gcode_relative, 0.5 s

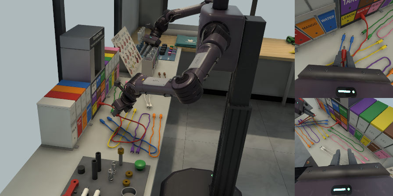R 441 -301 1025, 43 51 -75, 77 -64 0, 24. L 499 185 865, 48 -32 -82, -56 -83 -1, 14. Base. Camera 200 1526 1620, 10 -89 -44, -99 -13 5

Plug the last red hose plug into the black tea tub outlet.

T1 G91 G1 X0.0 Y0.3 Z0.1
T2 G91 G1 X37.3 Y100.4 Z-7.3 A-0.1 B-0.1 C20.4 S0.3
